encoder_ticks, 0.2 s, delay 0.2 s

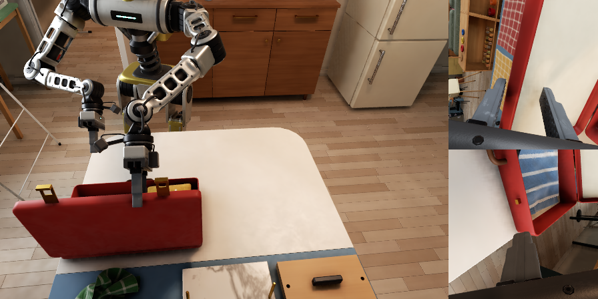R joints 43 25 -74 110 7 -71 -28, 472 -6 128, 70 25 -67, 63 22 74, 0. L joints 96 30 -113 59 54 -46 -18, 733 308 277, 75 26 -60, -57 -20 -80, 43. Torso joints 473. Base. Camera 1100 573 841, -71 -14 -68, -23 97 3
2540,2336,1201,3300,2133,1239,1727,0,3144,2394,762,2718,2663,1525,1842,43,473,0,0,2048

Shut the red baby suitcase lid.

2540,2335,1201,3299,2134,1239,1727,0,3143,2401,763,2731,2677,1515,1834,40,472,0,0,2048
